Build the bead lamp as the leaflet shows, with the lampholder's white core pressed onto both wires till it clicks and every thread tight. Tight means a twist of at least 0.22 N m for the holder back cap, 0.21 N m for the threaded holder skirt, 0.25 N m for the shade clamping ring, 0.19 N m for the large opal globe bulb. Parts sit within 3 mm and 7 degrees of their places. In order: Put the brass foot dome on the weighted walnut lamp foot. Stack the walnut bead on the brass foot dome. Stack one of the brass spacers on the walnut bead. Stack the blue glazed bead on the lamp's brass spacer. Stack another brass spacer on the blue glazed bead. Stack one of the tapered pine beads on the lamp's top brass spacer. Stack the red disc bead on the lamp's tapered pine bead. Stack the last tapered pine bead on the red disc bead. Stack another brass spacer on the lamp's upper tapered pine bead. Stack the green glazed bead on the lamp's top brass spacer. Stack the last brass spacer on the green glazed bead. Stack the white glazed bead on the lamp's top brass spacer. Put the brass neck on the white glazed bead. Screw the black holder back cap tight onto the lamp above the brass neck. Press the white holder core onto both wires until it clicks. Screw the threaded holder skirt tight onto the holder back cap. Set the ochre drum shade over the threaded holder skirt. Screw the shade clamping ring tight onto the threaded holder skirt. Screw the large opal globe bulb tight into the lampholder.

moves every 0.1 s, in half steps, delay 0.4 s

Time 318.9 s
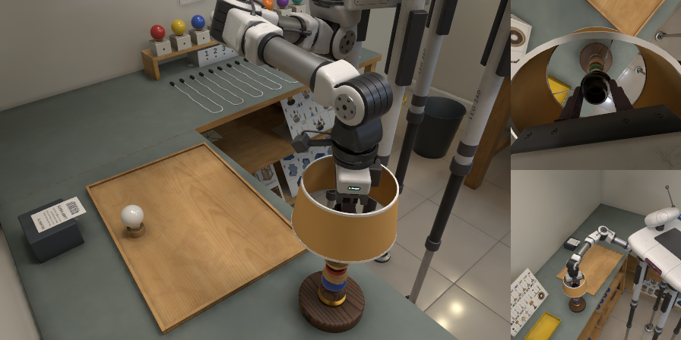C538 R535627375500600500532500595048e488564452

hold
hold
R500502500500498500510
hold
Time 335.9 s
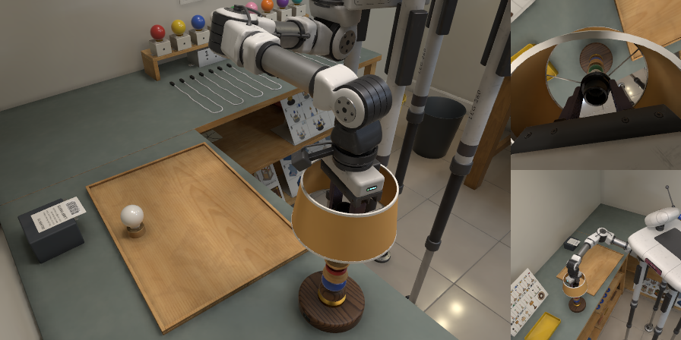C538 R535628375500600500464500593055e486570451

R500500500500444502500
R500500500500424500500
R500498500500424500500
R500500500500440500500
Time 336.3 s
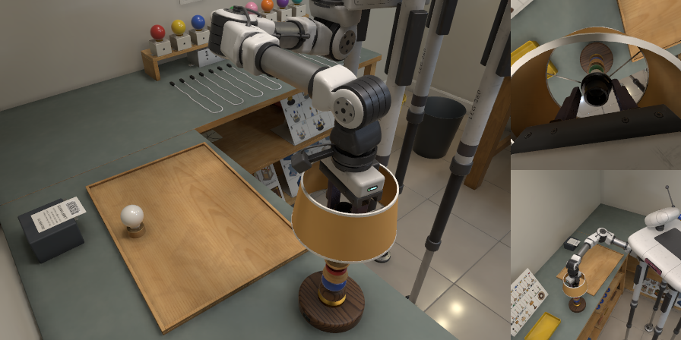C538 R535628375500600500457500590057e486570451

R500500500500464500500
hold
hold
R500500500500500500484
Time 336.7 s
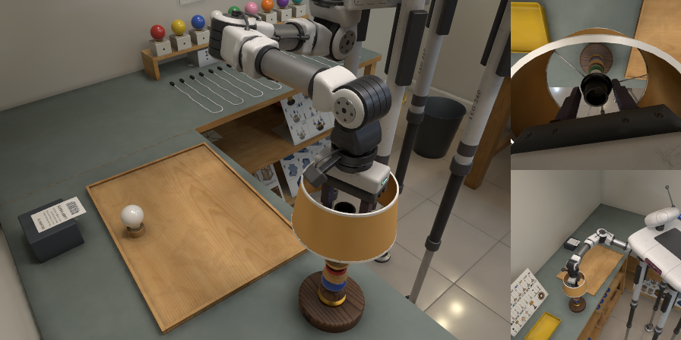C538 R535628375500600500419500559057e486572450

hold
hold
hold
hold
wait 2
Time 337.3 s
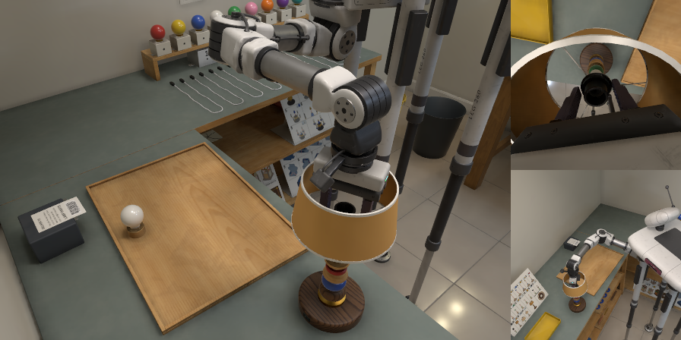C538 R535628375500600500413500549057e485573450

R500500500500512500500
R500500500500532500500
R500502500500558500500
R500502500500582500500
R500504500500584500500e500492504
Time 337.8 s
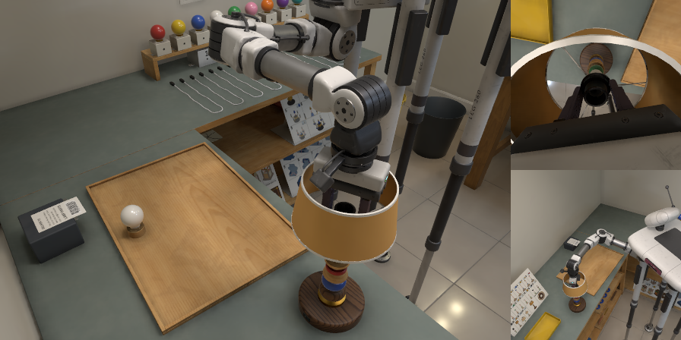C538 R535628375500600500413500549049e485573450

R500504500500570500500
R500504500500550500500
R500504500500534500500
R500504500500522500500
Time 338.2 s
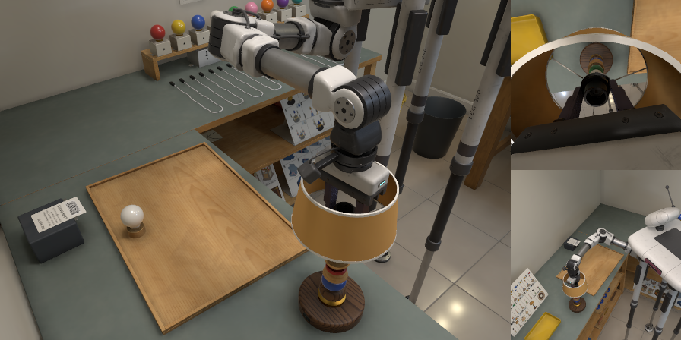C538 R535628375500600500446500584049e486570451

R500504500500516500500
R500504500500510498500
hold
R500504500500502500500
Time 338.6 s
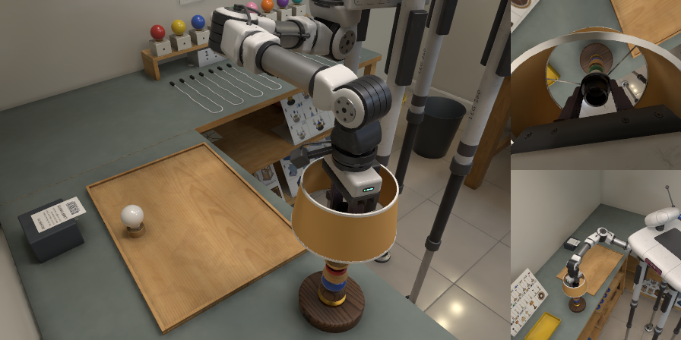C538 R535628375500600500476500597049e486569451

hold
hold
R500504500500502500500
R500504500500506500500
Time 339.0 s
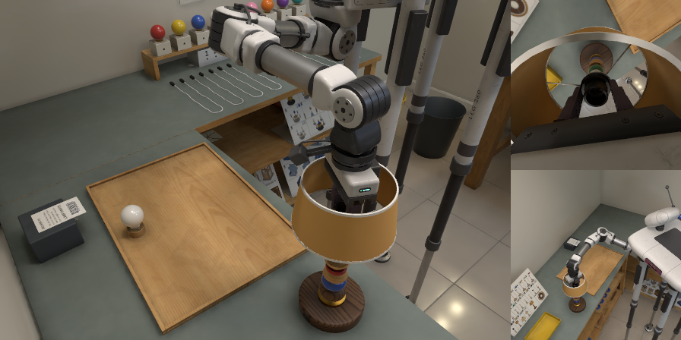C538 R535628375500600500481500598049e486569451

hold
R500504500500506500500
hold
hold
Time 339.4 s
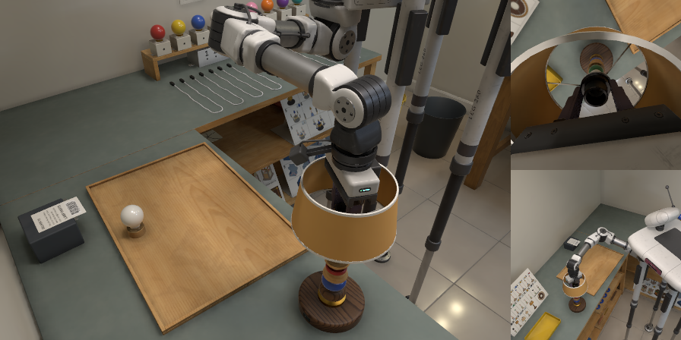C538 R535629375500600500483500598049e486569451

R500500500500500500490
hold
hold
hold
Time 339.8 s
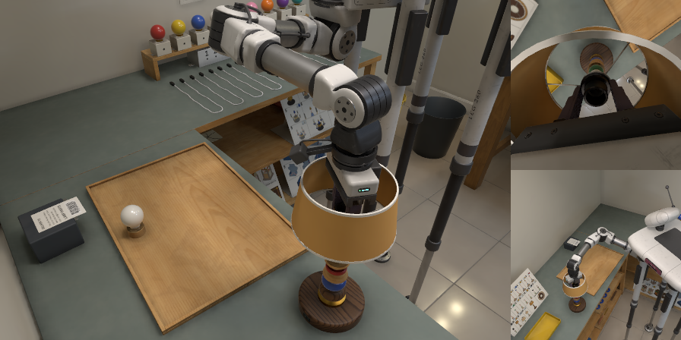C538 R535629375500600500485500599049e486569451

R500500500500500500519
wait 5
R500498500
R500478500500502500500
R500450500
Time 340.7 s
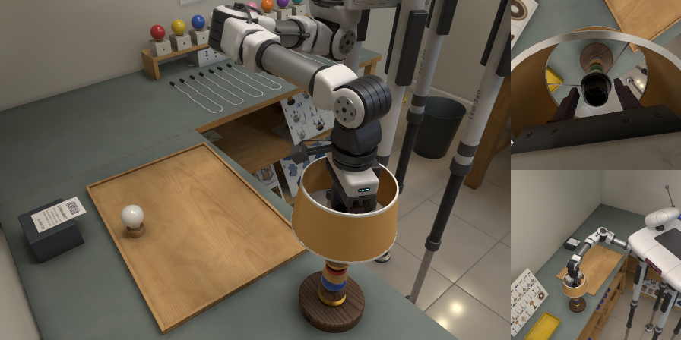C538 R535629375500600500485500599068e486569451

R500416500
R498392502
R480388509500492500500
R457402520500484500500
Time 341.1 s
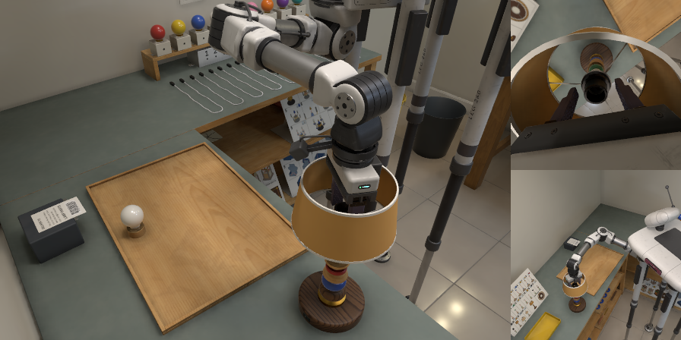C538 R535624375500600500486500599068e487566452

R424438535502476500500
R400474545502468500500
R386500551500464500500
R384512551500462500500
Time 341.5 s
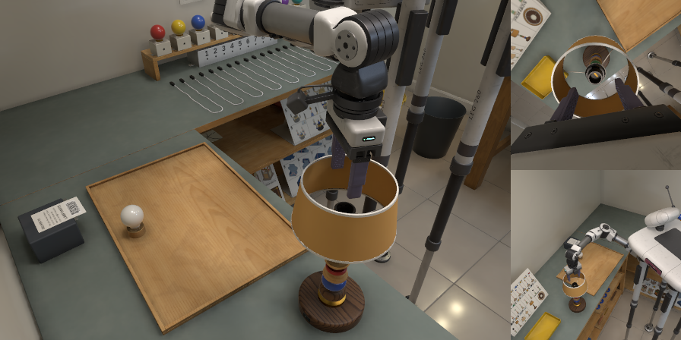C538 R532604376500600499482501598068e489559454

R386522551500464502500e445530570
R390528551500464502500e449536568
R392536549502464500500
R392542549502464500500
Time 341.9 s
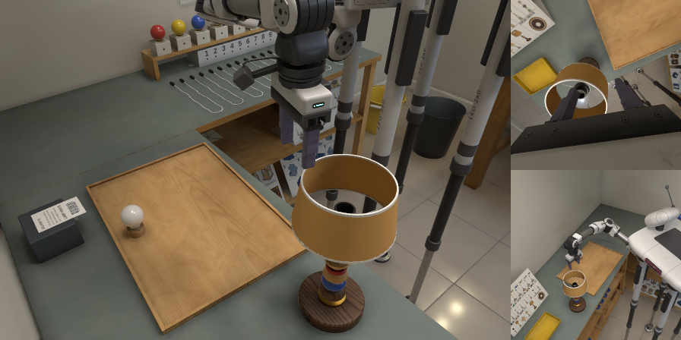C538 R508599387501600500456501590068e476558470

R394550547500466502500
R396556545500466502500
R400562545500468500500
R402566543500468500500
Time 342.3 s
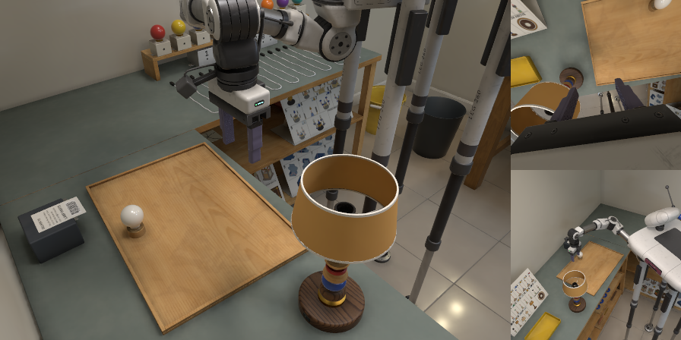C538 R487605396501600500436500577068e468564481

R404570542500470502500
R408574542500470502500
R410580540500470502500
R412582540500472500500
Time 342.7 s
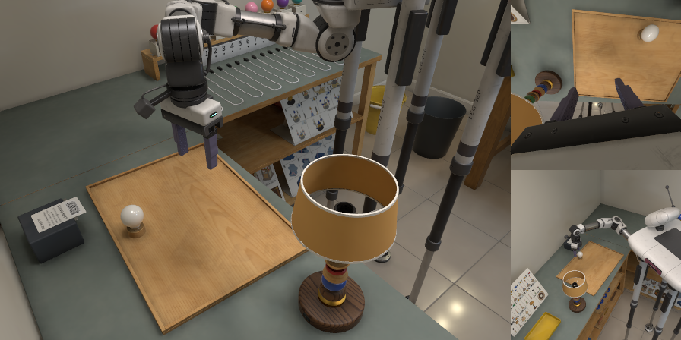C538 R463619407501600500418501557068e460575497

R414582538500472500500
R414582538500472502500
R414584538500472502500
R418584536500474502500
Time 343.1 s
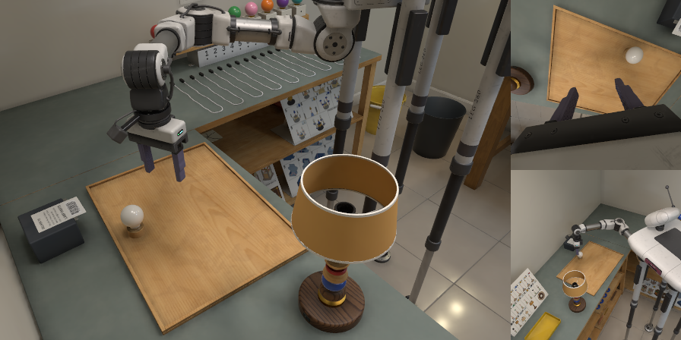C538 R444636416501600500407501538068e458585505

R432574531500478502500
R449558524500482502500
R467540514500490500500
R484528507500496500500
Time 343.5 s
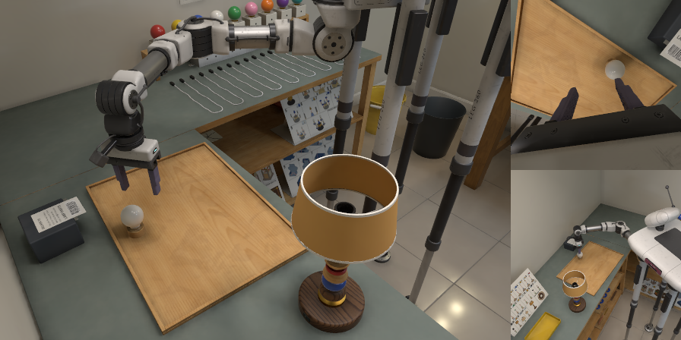C538 R426654424501600500402501518068e457594509

R494520502
R498512500
hold
hold
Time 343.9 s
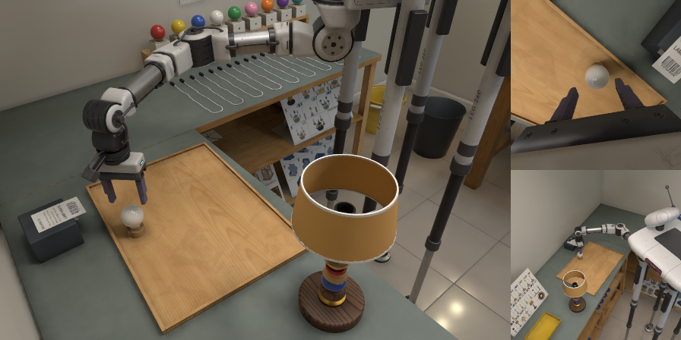C538 R418663428501600500400501510068e457598509

R500500500
hold
hold
hold
hold
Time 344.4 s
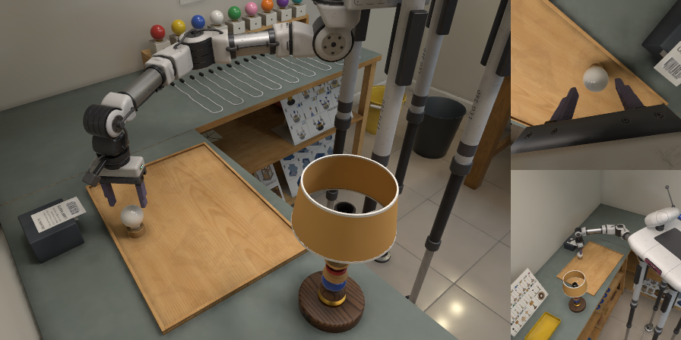C538 R418665428500600500400500509068e457599509

R500518500
R500536500500498500500
R500550498
R500550498
R500542500
R500532500
R500522500
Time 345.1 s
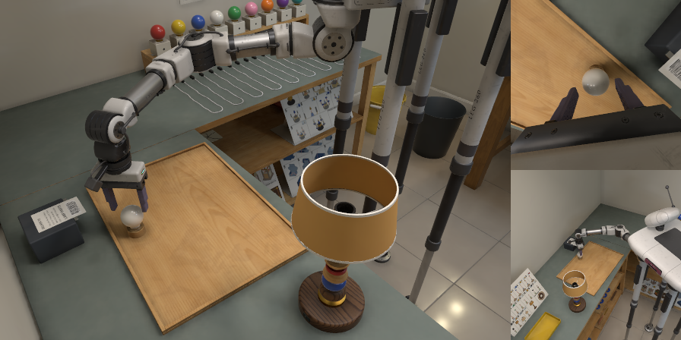C538 R418670428500600500400500509068e457601509

R500514500
hold
R500502500
hold
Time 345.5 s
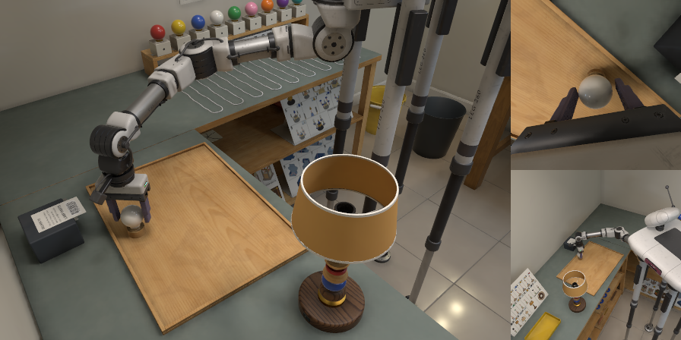C538 R418679428500600500400500509068e458606508

hold
R500500500500500500478
hold
hold
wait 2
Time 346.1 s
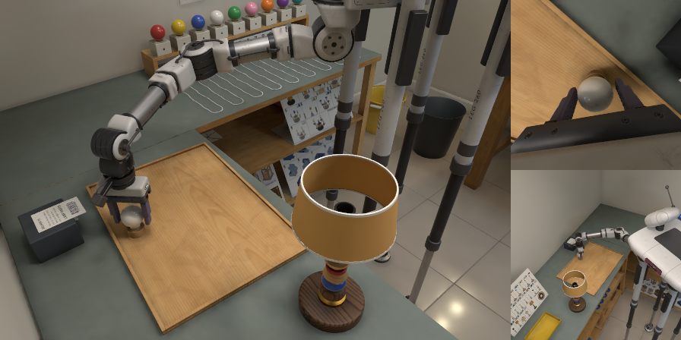C538 R418680428500600500400500509068e458607508

hold
R502488498500500500492
R506468498e498490504
R520442493e498478510
R545420484e496462510
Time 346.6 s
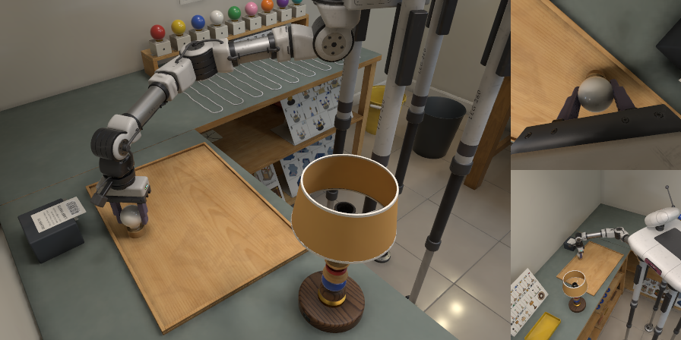C538 R418680428500600500400500509052e458607508

R561406475e496452504
R571404473e498458500
R575404471e498456494
R579406470
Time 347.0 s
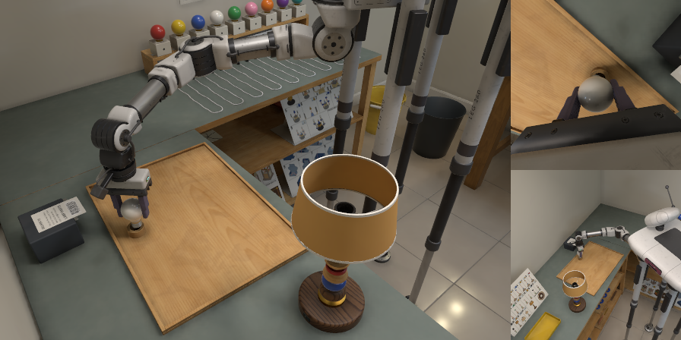C538 R421671427500600500400500509052e458604509

R582408468
R582408468
R584410468
R584412468
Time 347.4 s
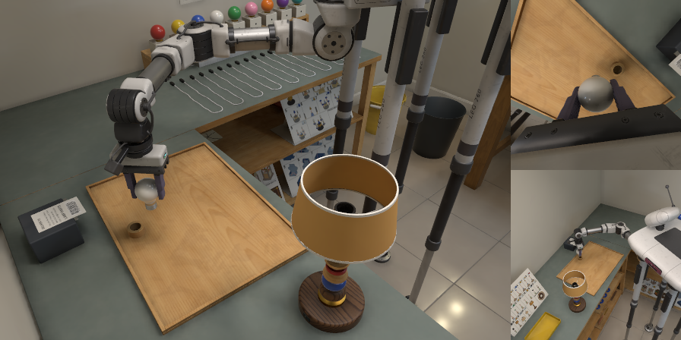C538 R436651421500600500400500509052e457595509

R586414466
R588418464
R592420464
R594424464
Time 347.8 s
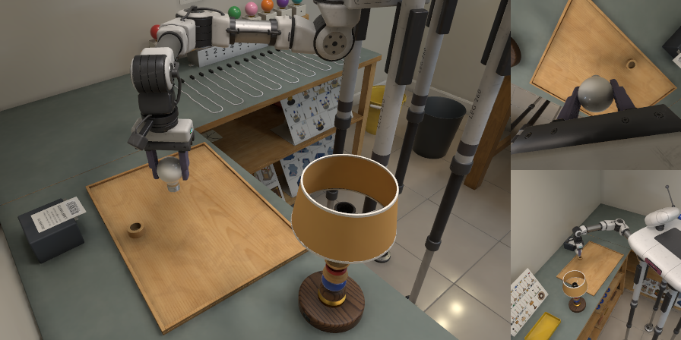C538 R453631414500600500400500509052e458584505

R596428462
R598434461
R602438459
R604444459e539466434
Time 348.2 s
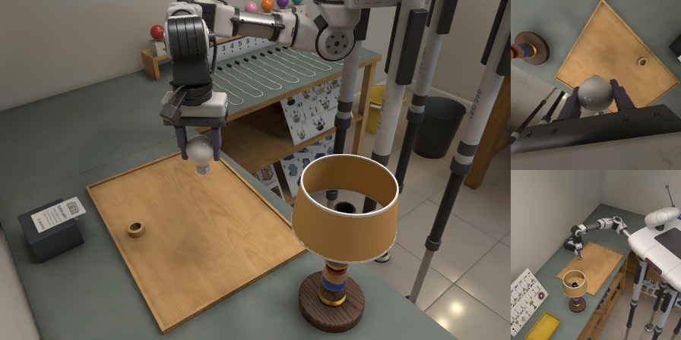C538 R472614406500600500400500509052e461574496

R606450459e543470432
R610456457e547472430
R612464455e553472428
R614474455e557478429
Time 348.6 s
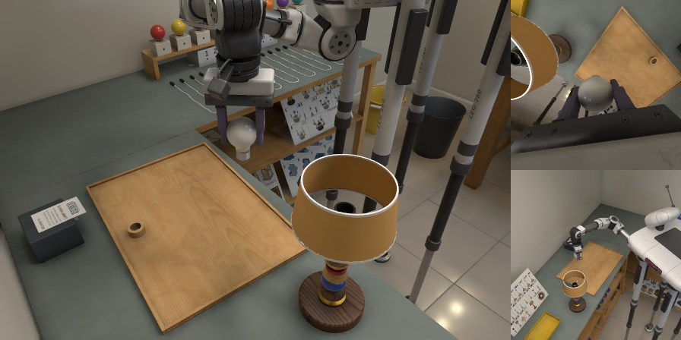C538 R496598397500600500400500509052e469563480

R608500457
R600534461
R573560471
R537568484
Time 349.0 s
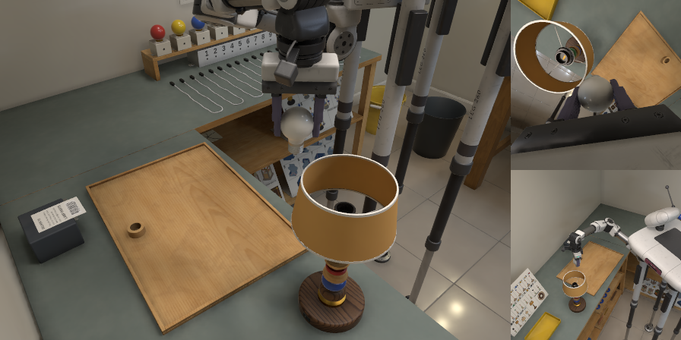C538 R520591387500600500400500509052e480557464

R510560494
R498544500
R500526502
R500516500
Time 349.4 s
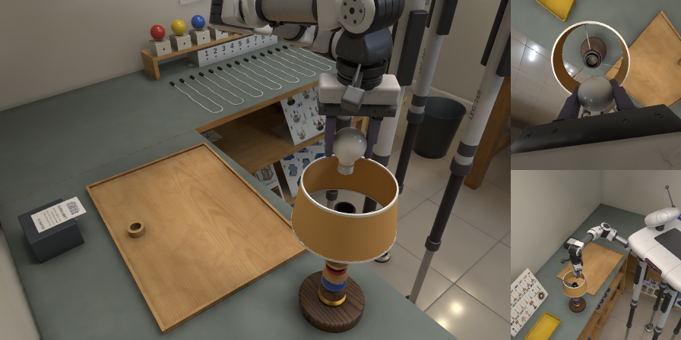C538 R535599381499600500400499509052e487559455

R500510500
hold
hold
hold
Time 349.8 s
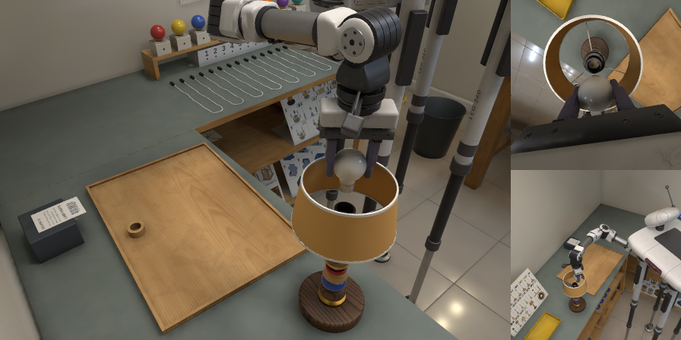C538 R536608381500600500400500509052e485563455

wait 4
R498500490
R497502480
R497506476
R497508476
R499510482
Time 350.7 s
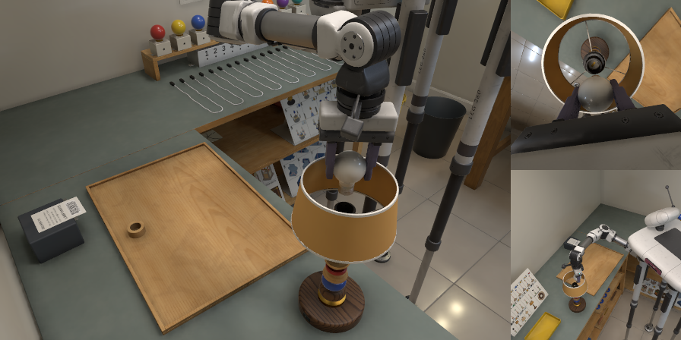C538 R536608381500600500400500509052e485564455

R499512488
R498518494
R500522498
R500520500
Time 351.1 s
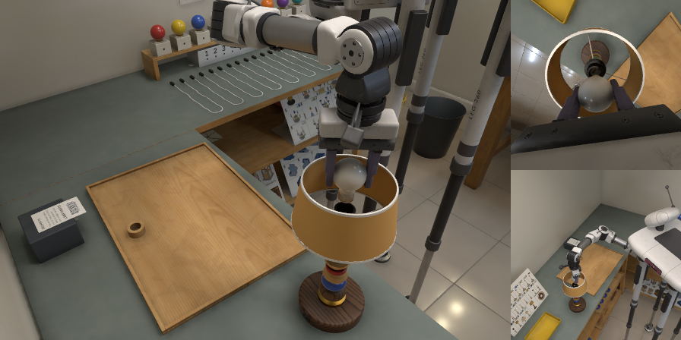C538 R535610376500600500400500509052e488565451

R500516500
R500512500
R500510500
hold
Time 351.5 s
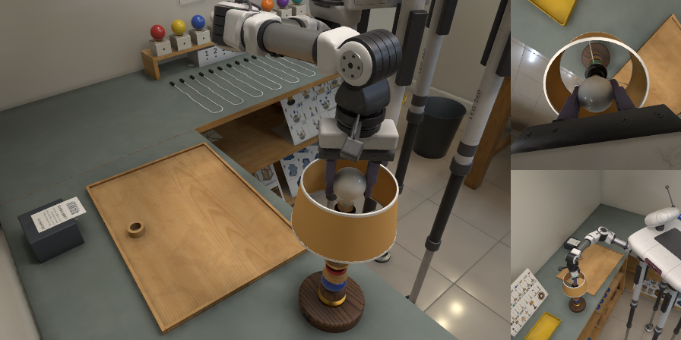C538 R535614375500600500400500509052e487567451

R500502502500500498500
hold
hold
R500502500500526498500
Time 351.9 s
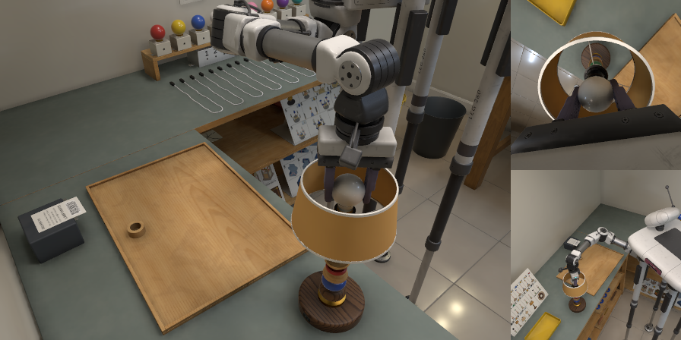C538 R535616375500600500400500509052e487568451

R500502500500556498500
R502504500500586498500
R502504500500608498500
R502504500500618498500
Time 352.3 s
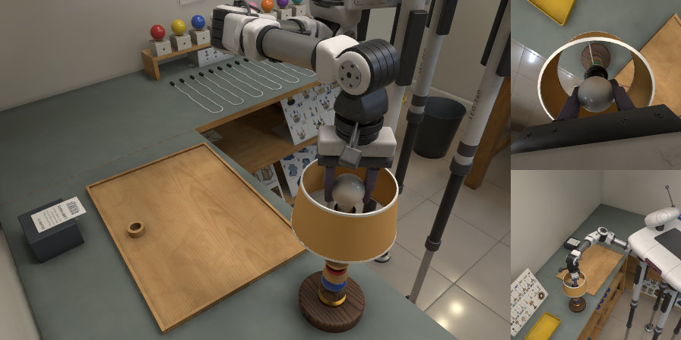C538 R535616375500600500400500509052e487568451

R500504500500620498500e502486506
R500504500498622496500e496504502
R500504498498622498500e496508500
R500504498498620498500
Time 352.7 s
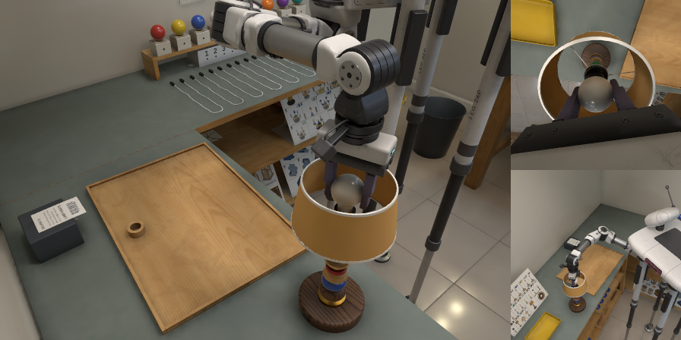C538 R535616375499600500421499562052e488564451

R500504498498612498500
R500504498498592498500
R500504498498566500500
R500504498498534500500
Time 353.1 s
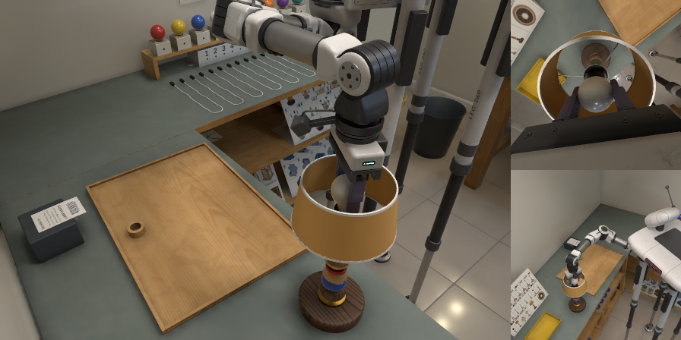C538 R535616375499600501509499600052e489562452

R500504498498512500500
hold
hold
R500500500500500500500
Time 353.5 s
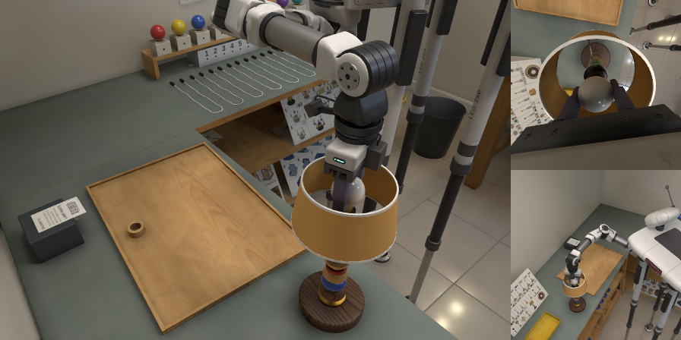C538 R535616375500600501560499580052e489559453

hold
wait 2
R500500500500500500510
hold
hold
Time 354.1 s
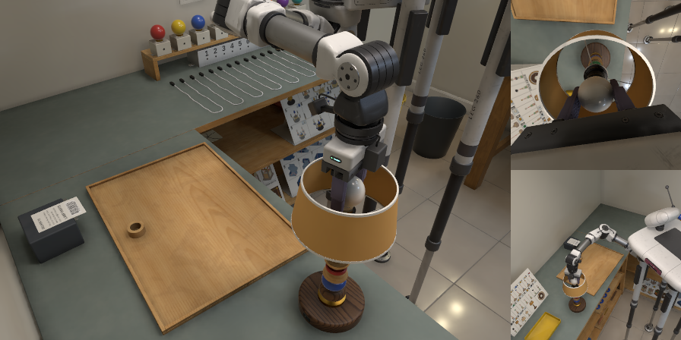C538 R535616375500600501565499576052e490559453

hold
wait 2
R500500500500498500500
R500502498498480500500
R500502498498454500500
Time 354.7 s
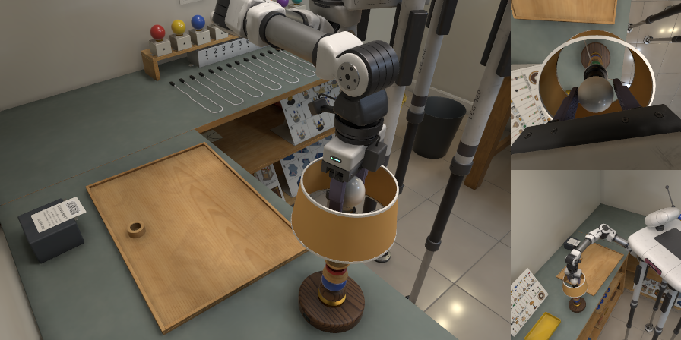C538 R535616375500600501565499576062e490559453

R500502500498426500500
R498502500500402502500
R498500500500390502500
R500500498500386500500
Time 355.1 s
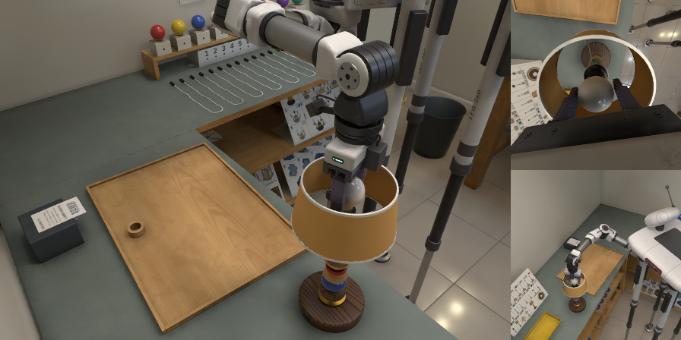C538 R535616375500600500552500586062e489560453

R500500500500386500500
R500500500500386502500
R500500500498386502500
R500500500500386500500
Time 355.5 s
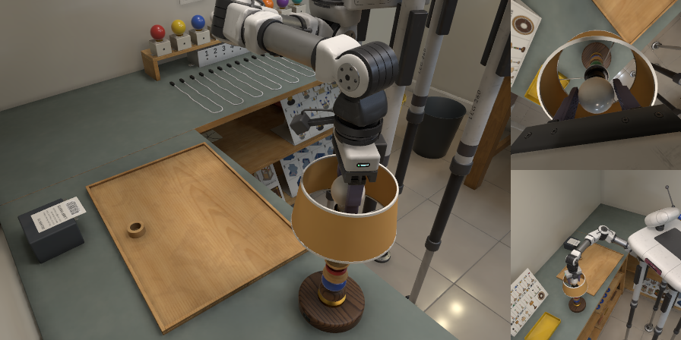C538 R535616375500600500478500597062e488564452

R500500500500386500500
R500500500500388502500
R500500500498388502500e496526494
R500500500500386500500
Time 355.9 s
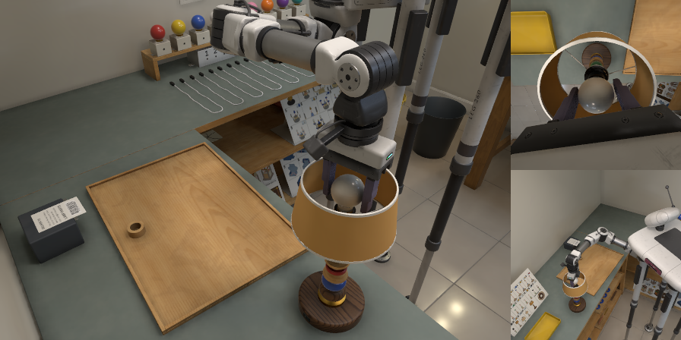C538 R535616375500600500413500549062e487569451

R500502498500386500500
R500500500500386502500
R502500500500386502500
R502500500500386500500e500494502
